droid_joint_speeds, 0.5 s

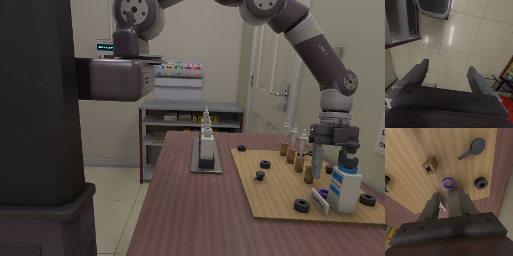R joints 93 53 46 38 -20 47 112, -24 -661 65, -25 7 -97, -20 -98 -2, 48. L joints 9 28 3 109 0 40 -9, 441 244 274, 0 0 -100, 0 100 0, 94. Torso joints 841. Base. Camera -554 -312 310, 97 -2 -25, -1 -100 4

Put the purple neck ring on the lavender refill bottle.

[0.00, 0.02, -0.01, -0.02, 0.00, 0.00, 0.01, 0.49, 0.00, 0.00, 0.00, 0.00, 0.00, 0.00, 0.01, 0.00, 0.000, 0.000, 0.000, 0.000]
